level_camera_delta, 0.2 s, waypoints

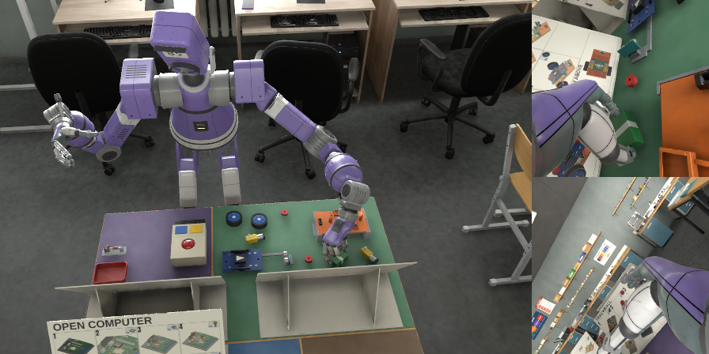R -566 1010 1161, 90 -3 -43, -43 2 -90, 96, tips 15 -12 123, 21 106 124, 4 106 125, -13 107 122. L 222 1342 993, 20 95 -23, 77 -1 64, 33, tips 15 -14 124, 15 -79 125, 6 -45 63, -10 -42 56. Base. Camera 1363, -1 70 71, 100 1 0

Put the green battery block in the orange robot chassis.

R500500500 L500483501500500500485t501482497i502519497m500500500r500500500 B500500500
